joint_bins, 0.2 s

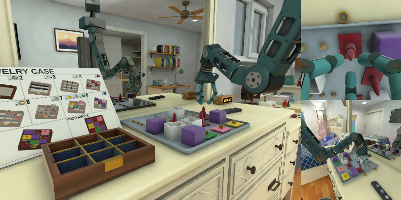R joints 14 17 106 -12 -85 -165, 501 -131 96, 0 0 -100, -84 54 0, 26, tips 0 -21 153, 18 11 152, -19 11 152. Torso joints 845. Base. Camera -12 586 238, 79 -59 -15, -60 -80 -2

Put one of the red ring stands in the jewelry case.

129 128 127 128 129 128 45 128 128 128 128 128 128 128 128 128 128 128 128 128
